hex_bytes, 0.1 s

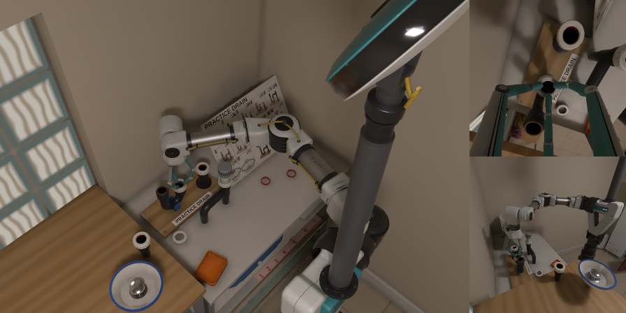R -206 1382 1015, 0 100 0, 63 0 -78, 26, tips 0 -19 199, 16 12 199, -15 11 199. Base. Camera 1522, 0 77 64, 100 0 0

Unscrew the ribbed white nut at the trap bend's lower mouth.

7FC8007FA800800800D498008008008008008007EF801801800800800
